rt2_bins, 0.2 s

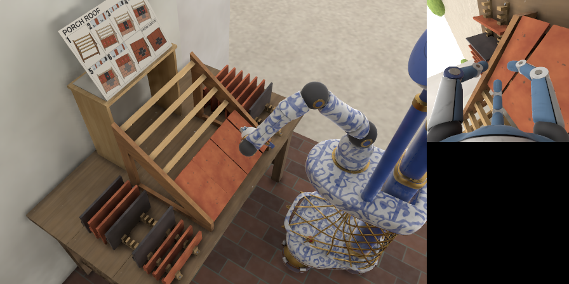R 483 100 897, 27 -78 -56, 49 61 -62, 39, tips 0 -28 147, 24 14 147, -24 13 147. Base. Camera 45 1123 2173, 34 -53 -78, -85 -53 -1

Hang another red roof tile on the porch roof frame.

0 138 107 137 147 124 107 183 128 128 128 128 128 128 128 128 128 128 128 128
